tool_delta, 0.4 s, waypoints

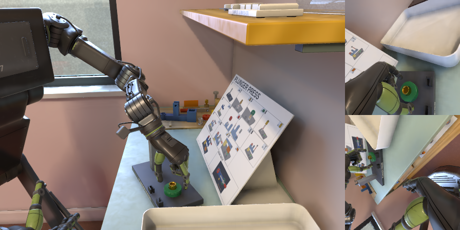R -270 402 497, 6 -17 98, 44 89 13, 96, tips 15 -12 123, 21 106 124, 4 106 125, -13 107 122, -28 104 102. L -12 449 632, 0 100 -1, -88 0 48, 42, tips 15 -8 124, 14 -85 125, 6 -43 74, -10 -41 64, -22 -40 57. Base. Camera 504, -1 37 93, 100 3 0

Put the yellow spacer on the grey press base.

R500500500500500499500 L447506440504506486496t500498500i500502500m500500501r500500502l500501502 B500500500
